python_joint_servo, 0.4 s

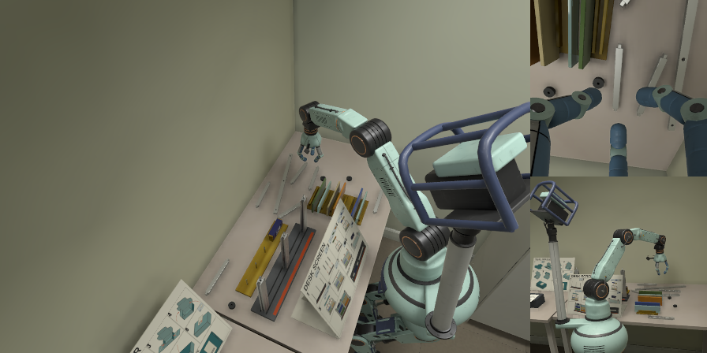R joints 44 34 70 6 69 -15, 417 -406 198, -3 -1 -100, 86 -51 -2, 40, tips 0 -27 146, 24 14 146, -24 14 147. Torso joints 224. Base. Camera 229 728 1266, 24 -65 -72, -96 -27 -8
arm.servo_j([0.761, 0.598, 1.228, 0.101, 1.208, -0.258])
arm.gripper.move(0.040)
arm.move_thumb(0.000, -0.027, 0.146)
arm.move_index(0.024, 0.014, 0.146)
arm.move_middle(-0.024, 0.014, 0.147)
torso.move(0.224)
base.move(0.000, 0.000, 0.000)

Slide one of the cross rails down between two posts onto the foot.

arm.servo_j([0.770, 0.734, 1.218, 0.102, 1.090, -0.582])
arm.move_thumb(0.000, -0.028, 0.146)
arm.move_index(0.025, 0.015, 0.146)
arm.move_middle(-0.025, 0.014, 0.147)
